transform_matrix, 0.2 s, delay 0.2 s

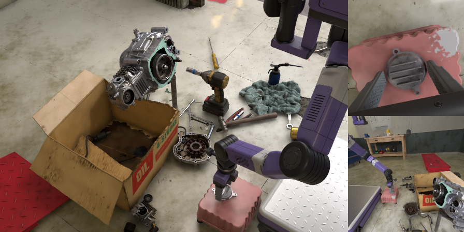R 537 225 143, 0 0 -100, 10 -100 0, 75. Camera 142 1013 1481, 43 -54 -72, -80 -60 -3
matrix: 0.995 0.096 0.001 0.537 0.096 -0.995 -0.002 0.225 0.001 0.002 -1.000 0.143; gripper: 0.075

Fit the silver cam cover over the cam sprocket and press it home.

matrix: 0.996 0.091 0.001 0.536 0.091 -0.996 -0.004 0.225 0.000 0.004 -1.000 0.143; gripper: 0.032
